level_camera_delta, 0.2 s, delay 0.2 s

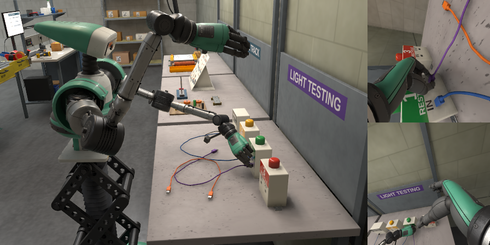R 108 142 933, 36 57 74, 93 -16 -32, 96, tips 15 -12 123, 21 106 124, 4 106 125, -13 107 122, -28 104 102. L 247 676 1236, 62 78 -5, 3 4 100, 5, tips 17 -33 124, 15 -61 126, 7 -45 62, -10 -43 56, -22 -42 50. Base. Camera 733, -1 36 93, 100 4 0

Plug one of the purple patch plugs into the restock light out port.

R500500500 L484484502500499500508t500507500i500493499m500500502r500501501l500501501 B500500500
